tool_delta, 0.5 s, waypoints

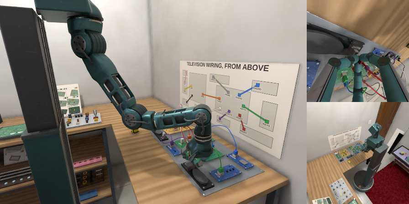R 144 443 604, -18 83 53, -32 -56 76, 5, tips 0 -7 151, 11 7 151, -11 6 151. Base. Camera 1294, -1 28 96, 100 5 0

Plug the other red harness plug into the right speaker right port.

R500495507500500500514t500501499i468482473m532482472
